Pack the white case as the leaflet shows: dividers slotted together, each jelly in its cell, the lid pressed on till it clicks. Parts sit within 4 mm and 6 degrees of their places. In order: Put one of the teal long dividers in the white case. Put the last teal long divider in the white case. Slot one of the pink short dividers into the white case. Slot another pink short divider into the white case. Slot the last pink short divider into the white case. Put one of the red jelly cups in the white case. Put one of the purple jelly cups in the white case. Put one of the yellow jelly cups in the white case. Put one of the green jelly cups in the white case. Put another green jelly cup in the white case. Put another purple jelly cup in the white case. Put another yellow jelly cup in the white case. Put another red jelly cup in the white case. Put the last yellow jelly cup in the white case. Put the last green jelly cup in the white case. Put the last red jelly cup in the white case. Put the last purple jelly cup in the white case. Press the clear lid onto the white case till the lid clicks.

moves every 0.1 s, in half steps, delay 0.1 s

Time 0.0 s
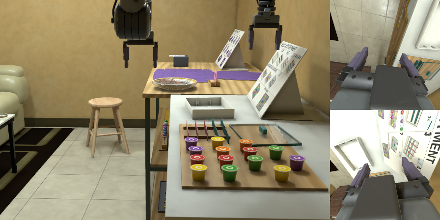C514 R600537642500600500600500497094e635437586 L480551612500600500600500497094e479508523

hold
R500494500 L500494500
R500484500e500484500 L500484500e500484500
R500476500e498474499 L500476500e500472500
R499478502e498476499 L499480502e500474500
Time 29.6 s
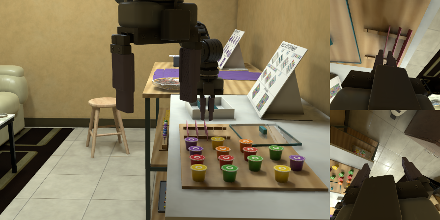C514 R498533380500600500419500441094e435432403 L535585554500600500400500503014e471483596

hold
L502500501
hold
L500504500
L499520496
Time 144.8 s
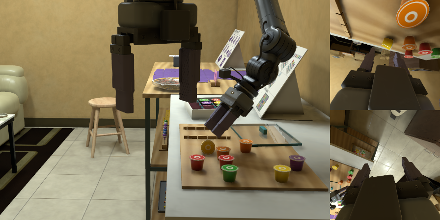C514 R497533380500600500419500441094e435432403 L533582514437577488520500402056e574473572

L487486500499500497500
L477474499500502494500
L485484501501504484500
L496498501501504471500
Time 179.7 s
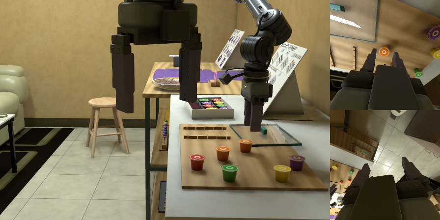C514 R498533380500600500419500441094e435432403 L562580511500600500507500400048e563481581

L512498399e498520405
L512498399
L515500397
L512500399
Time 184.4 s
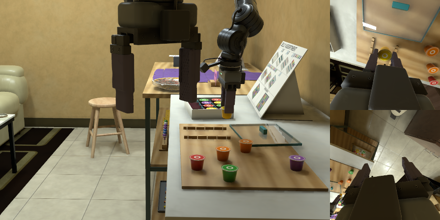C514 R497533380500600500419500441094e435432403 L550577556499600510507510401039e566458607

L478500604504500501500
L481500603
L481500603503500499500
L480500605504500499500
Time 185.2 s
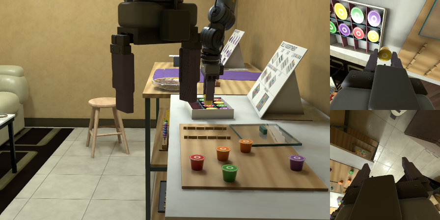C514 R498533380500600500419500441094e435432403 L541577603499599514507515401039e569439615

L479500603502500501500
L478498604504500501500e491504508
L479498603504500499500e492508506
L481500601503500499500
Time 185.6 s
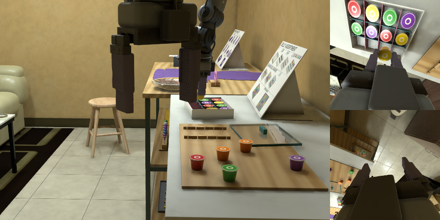C514 R498533380500600500419500441094e435432403 L536577627498598517507517402039e567438617

L480502599504500501500
L484506581
L488512555
L493514527
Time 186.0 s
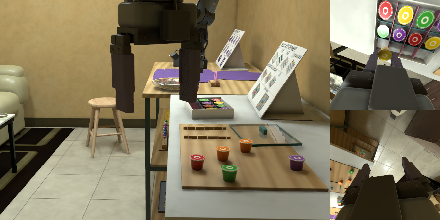C514 R498533380500600500419500441094e435432403 L531578648498598519507519402039e562440621

L498512508
L503510499
L503506499
hold
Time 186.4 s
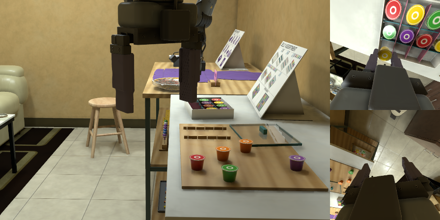C514 R497533380500600500419500441094e435432403 L531580651498598519507519402039e559443622

hold
L500516500
L498532499
L497538497
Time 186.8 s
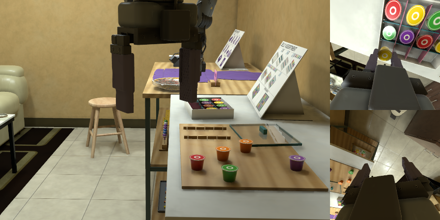C514 R498533380500600500419500441094e435432403 L531582651498598519507519402039e558444622

L500536500
L502528501
L500518500
hold
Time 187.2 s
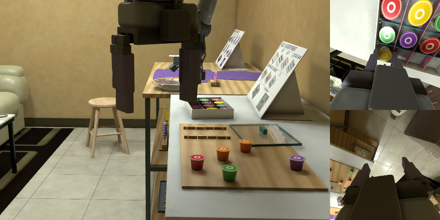C514 R497533380500600500419500441094e435432403 L531590651498598519507519402039e553450623

hold
hold
L500502500
L500504500501500498510
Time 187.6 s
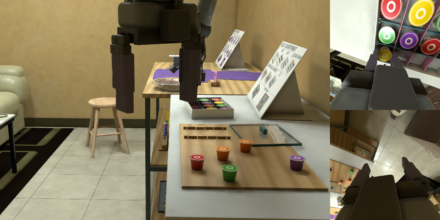C514 R498533380500600500419500441094e435432403 L531591651498598519507519402039e553451623

L500504500503500499507
hold
L501502498500500500500
hold
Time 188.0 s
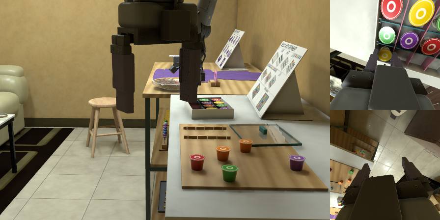C514 R498533380500600500419500441094e435432403 L531591651498598520507520402039e553451623

hold
L501504498
hold
hold
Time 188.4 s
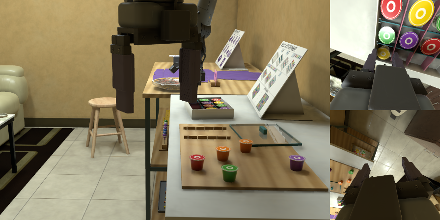C514 R498533380500600500419500441094e435432403 L531591651498598520507520402046e553451623

hold
L500474500
L501448492500500500503
L504448461500500500503
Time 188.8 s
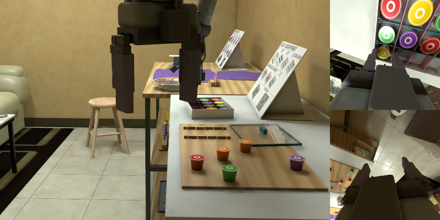C514 R497533380500600500419500441094e435432403 L530588651498598519507520402046e554449623

L504464423498500499503
L502484398496500499503
L502496391496500499503
L502500391
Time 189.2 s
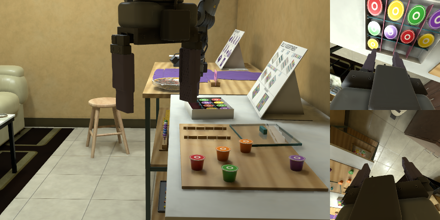C514 R498533380500600500419500441094e435432403 L531580636499598518507518402049e563441620

L504500392496500501500
L504500392
L504500392497500501500
L505502390496500501500e505522485
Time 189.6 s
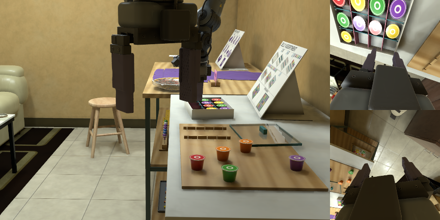C514 R498533380500600500419500441094e435432403 L532580612499599516507516402049e565442617

L504502392
L502500391496500499500
L502500391496500499500
L503500394497500501500
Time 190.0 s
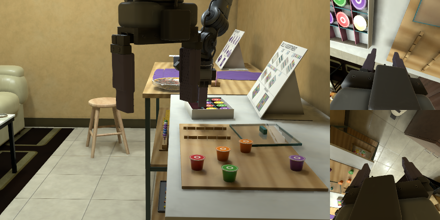C514 R498533380500600500419500441094e435432403 L533580590499599514507514401049e565448614

L504500392497500501500
L502500391496500501500
L502500391
L504500392496500499500
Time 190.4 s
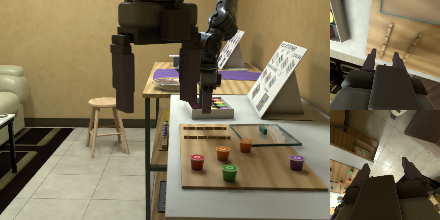C514 R498533380500600500419500441094e435432403 L534580563499599510507510401049e562460610

L505502390e480570451
L503502394498500499500e479570441
L505500390496500501500e466570443
L504500392e443578443
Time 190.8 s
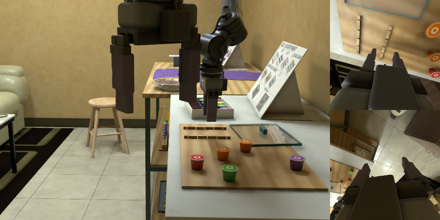C514 R497533380500600500419500441094e435432403 L536580538500600508507508401049e557475599

L501500393498500499500e425580440
L502500391496500499500e419572431
L504500392e422562424
L503500394498498499500e441548416
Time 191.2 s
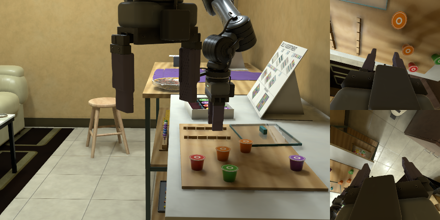C514 R497533380500600500419500441094e435432403 L536580517500600505507505400049e542492585

L501500393496500499500
L506500392496500499500
L506498392496500499500
L504498392496500499500
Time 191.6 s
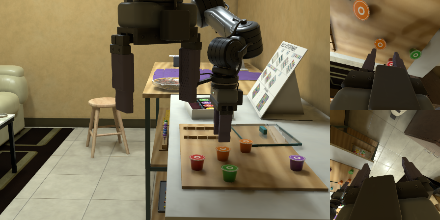C514 R498533380500600500419500441094e435432403 L538580490500600503507503400049e535500565

L502502398496500501500
L501510420
L502518448498500499500
L502520475
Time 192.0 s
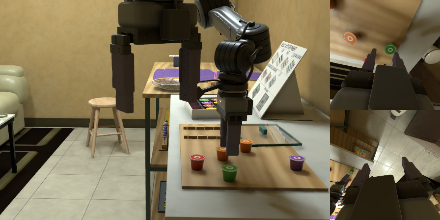C514 R498533380500600500419500441094e435432403 L538581469499600501507501400049e536499546

L502514494
hold
hold
hold
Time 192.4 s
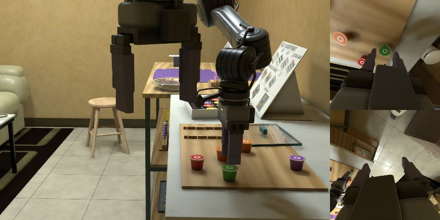C514 R498533380500600500419500441094e435432403 L539584465500600500507500400049e537498543

L497516501
L497532501e513494494
L498532499
L501526498
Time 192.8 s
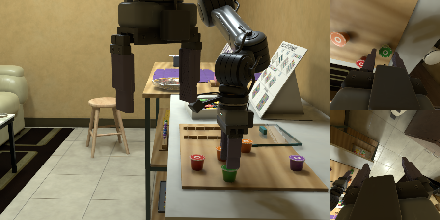C514 R497533380500600500419500441094e435432403 L538588465500600500507500400049e539498542

L498514499
hold
hold
L502500501500500500489
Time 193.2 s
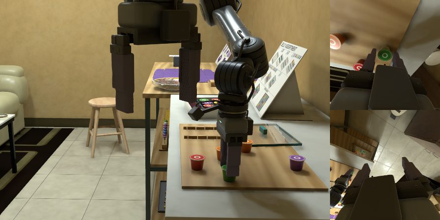C514 R498533380500600500419500441094e435432403 L538591465500600500507500400049e539497541

hold
L500500500
hold
L500500500500500500497
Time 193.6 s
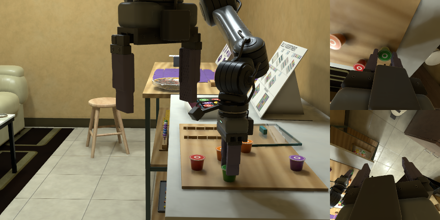C514 R498533380500600500419500441094e435432403 L538591465500600500507500400039e539497541

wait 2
L500474500500500500496
L499446504500500500509
L498436525
L498440550498500499500e481514557
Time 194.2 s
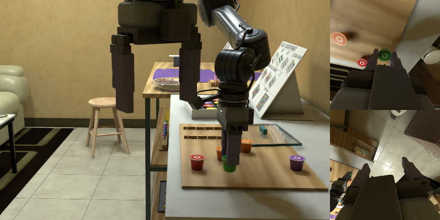C514 R498533380500600500419500441094e435432403 L538583466500600500507500400039e538498543

L500466578e488510580
L500490597498500499500e497502598
L497500604496500501500e509492608
L499502607e514480610
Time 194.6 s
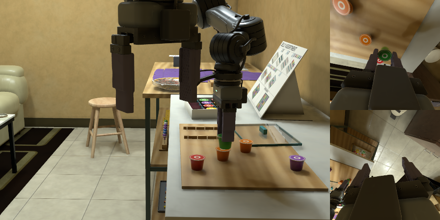C514 R498533380500600500419500441094e435432403 L538577480501600498508498400039e535500561

L497502604498500499500e519468609
L496500602496500501500e526458607
L498500602496500501500
L500500603496500501500
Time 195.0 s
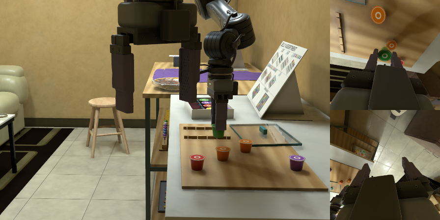C514 R497533380500600500419500441094e435432403 L537577507501600494508494400039e539493585

L498502602496500501500
L498502602496500499500
L498500602496500499500e535416573
L498500602496500499500e536412562
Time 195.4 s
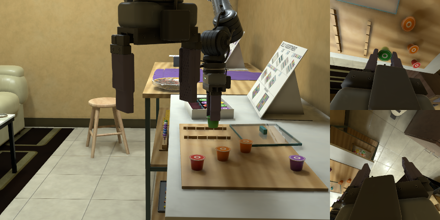C514 R497533380500600500419500441094e435432403 L536577530501600492508492401039e545478606

L498500602496500501500
L498500602496500501500
L498500602496500499500
L498500602496500499500
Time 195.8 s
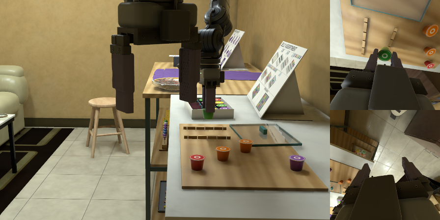C514 R497533380500600500419500441094e435432403 L535577553501599488508488401039e552459618

L498500602496500499500e524438516
L498500602496500499500e536446499
L498500602496500499500e542456487
L499500601496500501500e537468483
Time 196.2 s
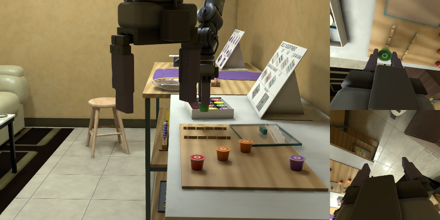C514 R497533380500600500419500441094e435432403 L534577576501599485507485401039e558445621

L498502602496500501500e526480485
L497500604496500499500e513490492
L498500602496500499500e503496499
L498502596496500499500e494502504
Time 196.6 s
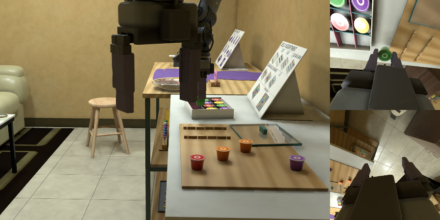C514 R498533380500600500419500441094e435432403 L534577599501598482507482402039e564440619

L498506577e487508508
L497512554498500499500
L500516525
L499514508
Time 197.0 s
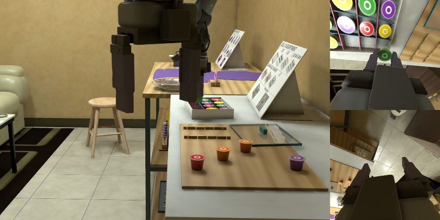C514 R498533380500600500419500441094e435432403 L533579614502598480507480402039e562441620

L500510500
L500506500
hold
hold
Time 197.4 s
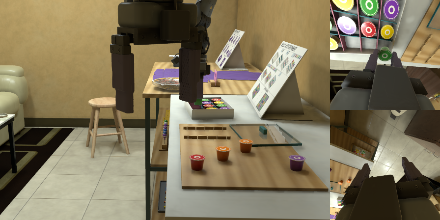C514 R497533380500600500419500441094e435432403 L533581615502598480507480402039e560443621

L501516498
L499532497
L496538499
L499536502
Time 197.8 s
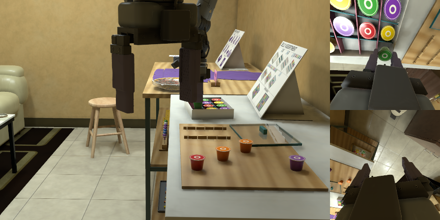C514 R497533380500600500419500441094e435432403 L533585614502598480507480402039e558446621

L502528501
L500518500
L500508500
hold
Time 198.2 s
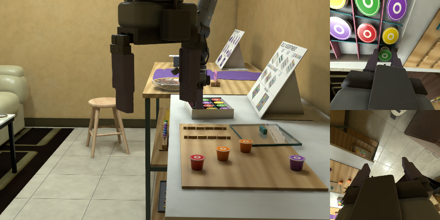C514 R498533380500600500419500441094e435432403 L533591615502598480507480402039e555451622

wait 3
L499502497500500500510
L499502497500500500507
hold
hold
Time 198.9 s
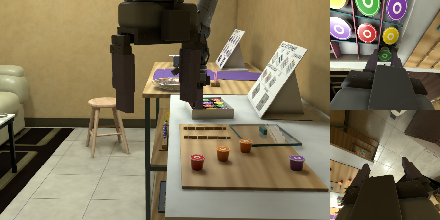C514 R498533380500600500419500441094e435432403 L533591615501598480507480402039e555451622

hold
L500504500
hold
hold
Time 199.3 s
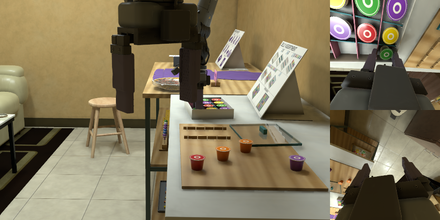C514 R498533380500600500419500441094e435432403 L533591615501598480507480402046e555451622

L500476500
L498450493500500500503
L497448463
L493462424503500499500
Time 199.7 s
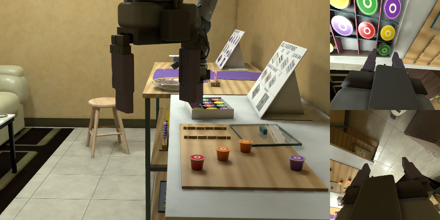C514 R497533380500600500419500441094e435432403 L533585614501598481507481402046e558446621

L488482401504500499500
L490496396504500501500
L490500396504500501500
L488500395504500501500
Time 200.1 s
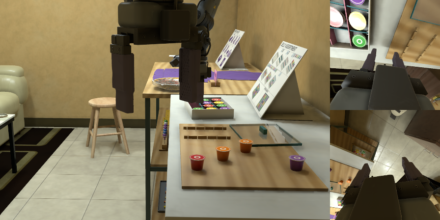C514 R497533380500600500419500441094e435432403 L531580591501599484507484402049e563444618

L488500395504500501500
L490500396504500499500
L488500395504500499500
L488500395504500501500
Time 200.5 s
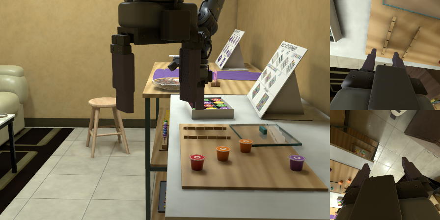C514 R498533380500600500419500441094e435432403 L529580568502599487507487401049e562451616

L490500396504500501500e488556473
L490500396506500502500
L488500395506500502500
L488500395504500499500
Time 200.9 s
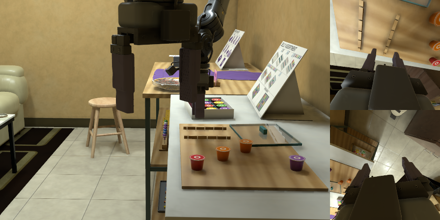C514 R498533380500600500419500441094e435432403 L527580544501600491507491401049e558464610

L490500396504500499500
L490500396504500501500
L490500396506498502500e457576427
L488500395
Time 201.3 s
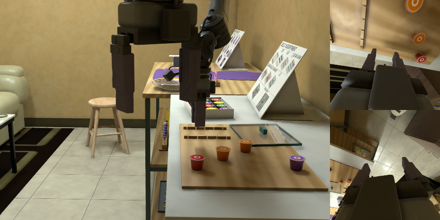C514 R498533380500600500419500441094e435432403 L525580521501600494507494400049e550480599

L489498393504500499500e435570416
L488500397506500500500e423564414
L487502399506500502500e433552404
L489502404506502500500e455536401
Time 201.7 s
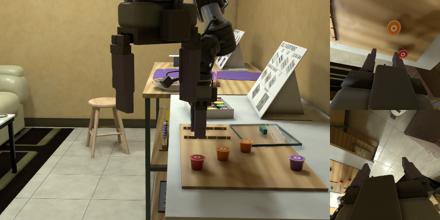C514 R497533380500600500419500441094e435432403 L522580497500600498508498400049e537496580

L493510424e483518418
L496518448
L499520477
L500514494
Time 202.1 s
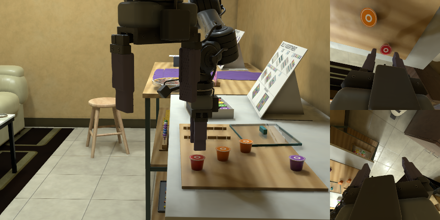C514 R498533380500600500419500441094e435432403 L521583482500600500507500400049e532501562

hold
hold
hold
L497518501
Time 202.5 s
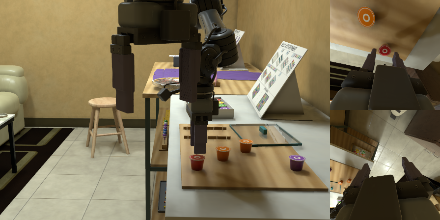C514 R498533380500600500419500441094e435432403 L521584482500600500507500400049e533501561

L498532499
L500532500
L501526498
L500514500
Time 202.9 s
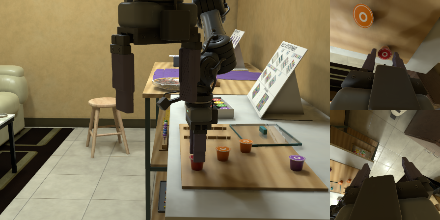C514 R498533380500600500419500441094e435432403 L521590482500600500507500400049e535500559

hold
L500500500
L500500500500500500489
hold
hold
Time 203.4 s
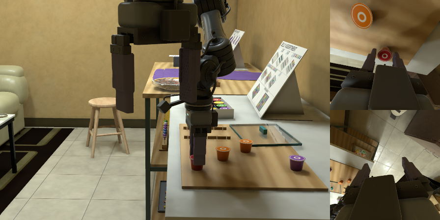C514 R498533380500600500419500441094e435432403 L521592482500600500507500400049e535500559

hold
hold
hold
L498472499
L499444504e481504519
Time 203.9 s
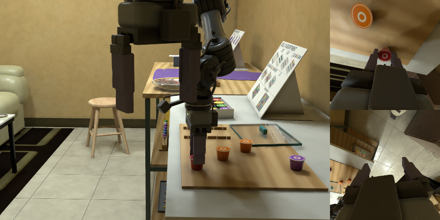C514 R498533380500600500419500441094e435432403 L521591482500600500507500400039e535500559

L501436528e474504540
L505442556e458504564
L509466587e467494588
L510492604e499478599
